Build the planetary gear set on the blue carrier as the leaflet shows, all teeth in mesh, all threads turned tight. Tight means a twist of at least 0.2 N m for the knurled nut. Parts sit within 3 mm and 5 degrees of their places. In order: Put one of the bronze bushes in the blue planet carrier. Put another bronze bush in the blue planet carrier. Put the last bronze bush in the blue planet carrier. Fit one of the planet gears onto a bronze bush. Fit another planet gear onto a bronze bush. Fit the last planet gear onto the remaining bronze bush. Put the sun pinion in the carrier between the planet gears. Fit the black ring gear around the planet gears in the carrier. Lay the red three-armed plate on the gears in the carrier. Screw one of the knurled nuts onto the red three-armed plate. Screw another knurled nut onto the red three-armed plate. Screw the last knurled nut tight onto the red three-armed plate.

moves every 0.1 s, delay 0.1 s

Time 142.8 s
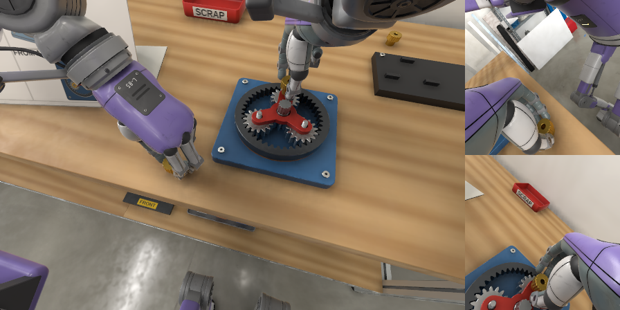C559 R524559318501600500485500599030t515524625i524569625m506569625r490541565e597498266 L479570288500600500414500551021t515472624i523437625m507437625r490457556e389518284 E515560

R501500501500451501500 L500500500500500500500
R501500501500455501500e515516490
R500500501500456501500
R500500502499456501500e503534509
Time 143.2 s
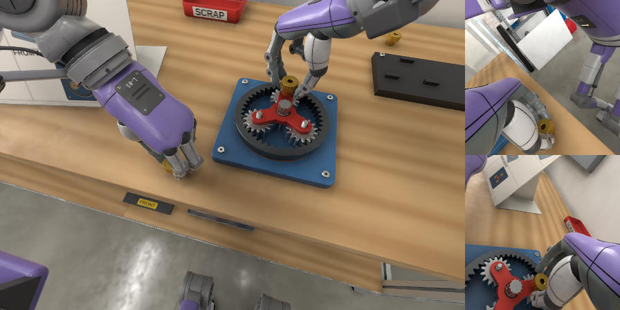C559 R525559318501600501426500567030t515524625i524569625m506570625r490540566e605506261 L479570288500600500414500551021t515472624i523437625m507437625r490457556e389518284 E515560

R500500502499455501500e497545516
R500501501499452500500 L500500501
R500501500500449500500t500502500i500498500m500499500
R499500500500462500500t500506500i500495500m500496500
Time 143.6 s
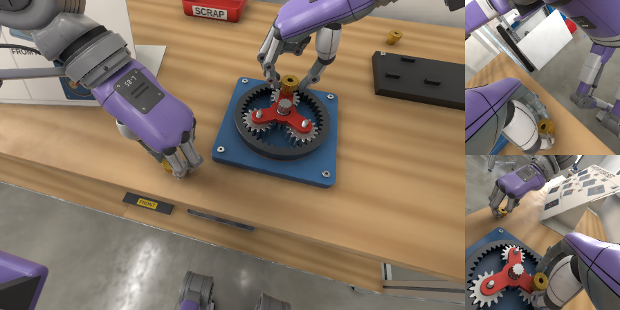C559 R525558318500600501400500504030t515524625i524569625m506569625r490541566e600520269 L479570288500600500414500551021t515472624i523437625m507437625r490457556e389518284 E515560

R499501500499483500500i500495500
Rt500502500i500494500m500496500
R500500500500502500500t500500499i500497500m500496501
R500500500500519500500i500500499m500496500e511492489
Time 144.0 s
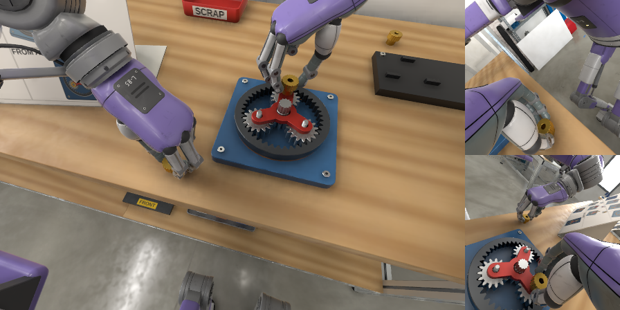C559 R524558318500600500401500490023t515526625i524564626m506564625r490541566e598521272 L479570288500600500414500551021t515472624i524437625m507437625r490457556e389518284 E515560

R501501500500540499500m500495500
R501500499500549500500m500494500
R500500499500550501500t501502500i500498500m500499499
R500500500500547501500t501506499i499496500m500497498r500500499e507477487
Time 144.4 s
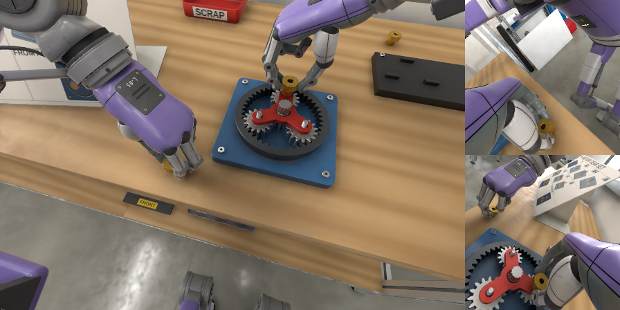C559 R525559318500600500413500550022t514526624i524564625m506562627r490541566e605515264 L479570288500600500414500551021t515472624i523437625m507437625r490457556e389518284 E515560

R500500500500547500500t501511498i499495499m500495497r500500497
R500500499501547500500t502511497m500494497e494489504
R500500500501549500500t502511497i499494498m500493497r500500497
R499500500500552500500r500500497
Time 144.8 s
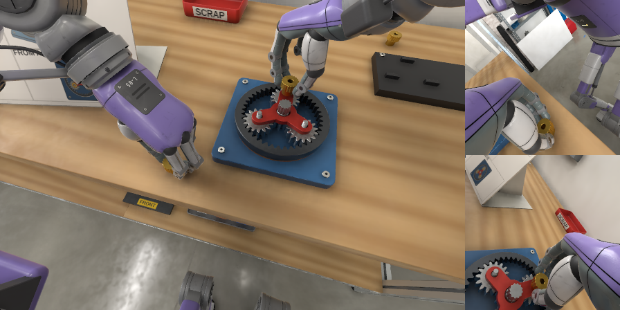C559 R525559318500600499465500594020t514528624i524563625m506562625r490541563e603509264 L479570288500600500414500551021t515472624i523437625m507437625r490457556e389518284 E515560

R499499500500555499500
R499499500500555499500t502511498r500500497e458484530
R499499500501555499500e453478527
R499499500501555499500r500501497e450479524
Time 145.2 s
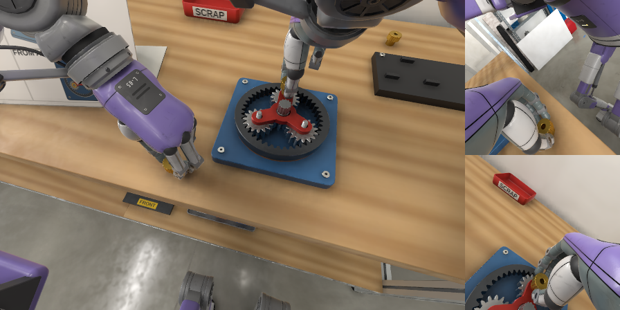C559 R525559318499600499532501595020t514528624i524563625m506562625r490541560e592505273 L479570288500600500414500551021t515472624i523437625m507437625r490457556e389518284 E515560

R499499500500556499500e448477519
R499499501500556499500e451481515
R499499501500554499500r500501498e456484510
R499499500500554499500e458486507
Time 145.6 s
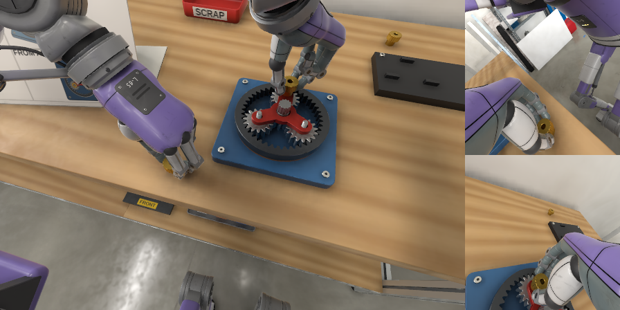C559 R525559318499600500594501534020t513528624i524563625m506562625r490542557e569495282 L479570288500600500414500551021t515472624i523437625m507437625r490457556e389518284 E515560

R499499501500556499500e462488504
R499499501500550499500e468492503
R499499501500531499500
R499499501500511500500t504511498r500501500
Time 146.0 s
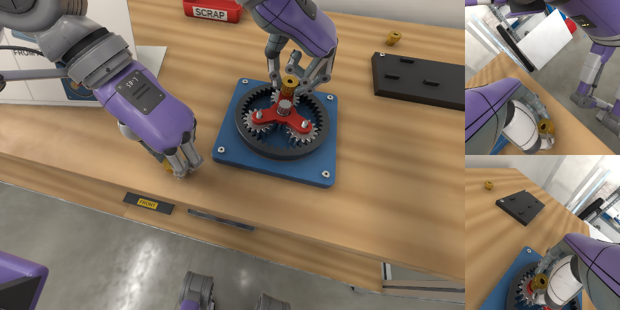C559 R525559318500600500595500470020t513528624i524563625m506563626r490542556e556492283 L479570288500600500414500551021t515472624i523437625m507437625r490457556e389518284 E515560

R499499501
hold
Rt503507498i500496499m500495498 Lt502488497i500505498m499506497
R499499501501501500500t500502500i500499500m500498500
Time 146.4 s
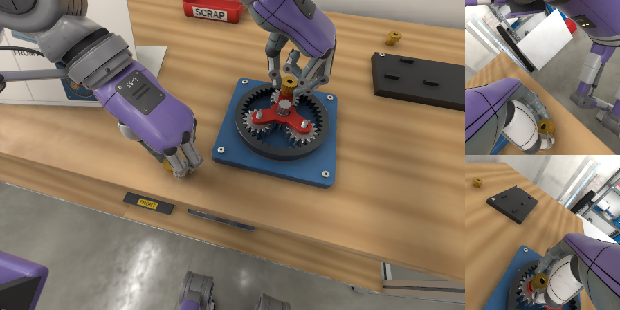C559 R525559318500600500595500468020t514528624i524564625m506563626r490543556e556492283 L479570288500600500414500551021t516472624i524437625m506437625r490457556e389518284 E515560

R499499501501497500500t500499500i500501500m500501500
R500499502500477500500t500498500
R500500501500456500500t500498499i500501499m500501499e514487491
R500500500500447500500t500497500i500502500m500502500
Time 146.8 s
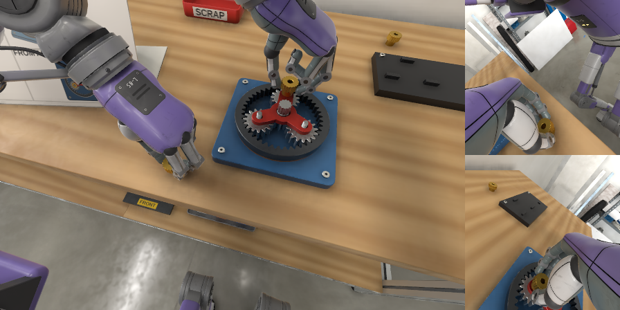C559 R525559318500600500600500499024t514526624i524565625m506565626r490543556e559489281 L479570288500600500414500551020t517472624i524437625m506438625r490457556e389518284 E515560

R500499500500446500500t500496500i500503500m500503499
R500500500500446500500t500498500e541508491
R500500500500446500500i500502500m500503500r500498504e549520491 Lt499488497m500505499
R500500500500446500500t501501500m500502500r500497506
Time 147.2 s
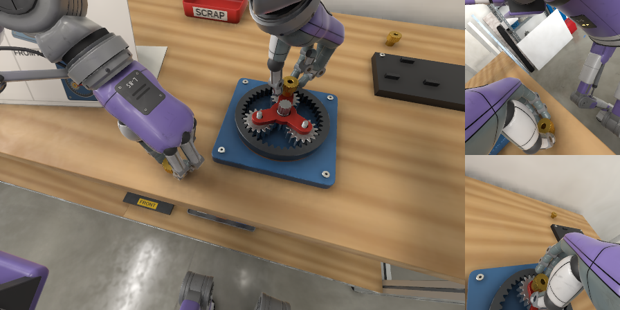C559 R525559318500600500570500572030t514523624i524568625m506569625r490543557e576491277 L479570288500600500414500551020t517472624i524437625m506437625r490457556e389518284 E515560

R500500500500447500500i500501500m500501500r500497507
R500500499500446501500r500499506e548513474
R501500500500445501500
R501500500500447501500
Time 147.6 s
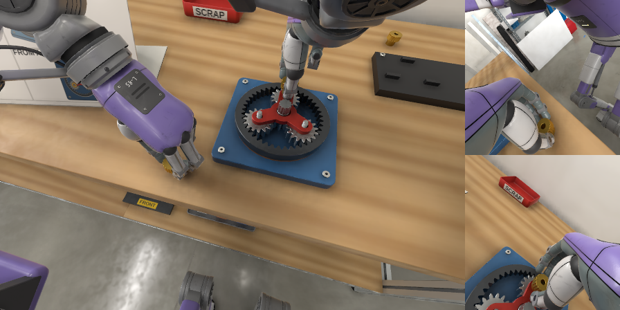C559 R524559318500600500498500600030t515524624i524569625m506570625r490540565e595497267 L479570288500600500414500551020t516472624i524437625m506437626r490457556e389518284 E515560

R501501500500449501500r500500501e530518478
R501501501500452501500
R500500501500456501500
R500500501499457501500
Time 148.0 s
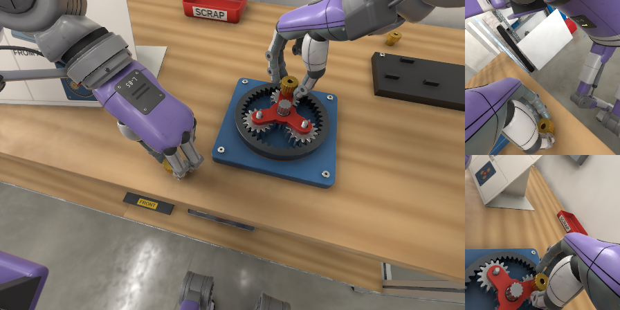C559 R525559318501600501434500575030t515524624i524569625m506570625r490540566e604504261 L479570288500600500414500551020t516472624i524437625m506437626r490457556e389518284 E515560

R500500502499455500500e501539510
R500500501499453500500
R500501500499450500500
R500500500500452501500t500503500i500498500m500497500
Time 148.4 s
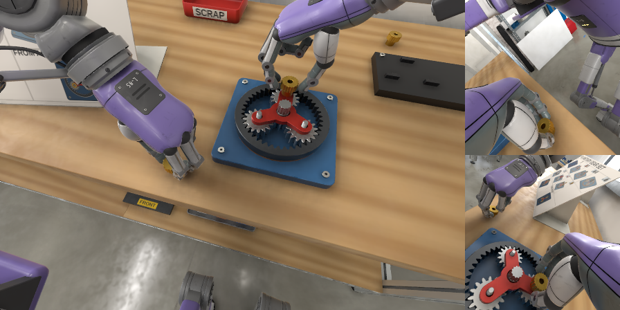C559 R525559318501600500401501516030t515524624i524569625m506570625r490540566e602518267 L479570288500600500414500551020t516472624i524437625m506437626r490457556e389518284 E515560

R499501500500469501500t500505500i500496500m500495500
Rm500495500
Rt500499500i500496500m500495500
R500500500500506499500i500496500m500495500
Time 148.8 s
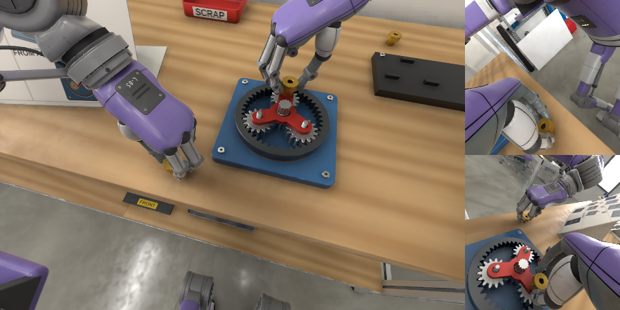C559 R525559318499600500401499489023t515526625i524565625m506564625r490540566e598521271 L479570288500600500414500551020t516472624i524437625m506437626r490457556e389518284 E515560

R500501500500525499500i500496500m500499500
R501501500500543500500t500502500i499500500m500499500
R501500500500549501500t501506499i499499500m500497499e519480477
R501499500500550501500t501510498i499496499m500495498r500500497
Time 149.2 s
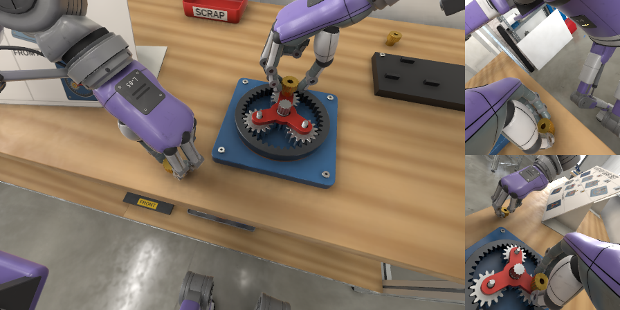C559 R525560319500600500408500539022t515526624i524564626m507563626r490540566e604517265 L479571288500600500414500551020t516471624i524437625m506437626r490457556e389518284 E515560

R500499500500548500500t501512497i499494498m499493497 Lt499489497m500506497
R500500500500548500500r500500497e498486499
R499499500501549500500i499493498m499492497r500500497e492492508
R499499500501551500500t502511497
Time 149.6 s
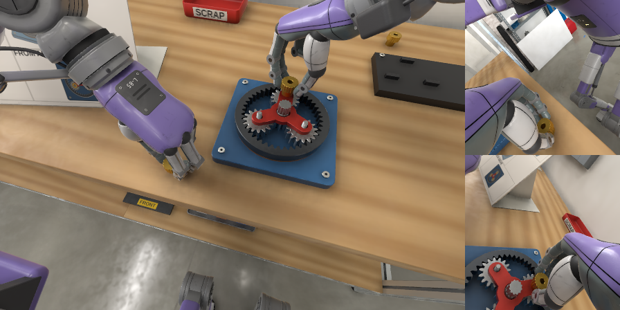C559 R525559318500600499455501589020t514528624i524563625m506562625r490540562e604510264 L479570288500600500414500551020t516472624i524437625m506437625r490457556e389518284 E515560

R499499500501553500500r500500497
R499499500500555500500i499494498r500501497
R499499500500555500500e456479528
R499499500500555499500
